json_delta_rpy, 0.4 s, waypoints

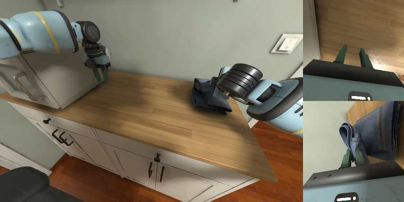R 701 -151 1012, 86 -11 -50, -50 8 -87, 14. L 607 405 999, -1 1 -100, -1 -100 -1, 39. Base. Camera 220 24 1245, 75 22 -63, 29 -96 0

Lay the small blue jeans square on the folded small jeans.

{"right": {"position": {"x": -10.6, "y": -2.6, "z": -22.0}, "rotation": {"roll": -0.1, "pitch": -2.2, "yaw": 0.8}, "grip": 0.07}, "left": {"position": {"x": -0.2, "y": 0.1, "z": 0.3}}}
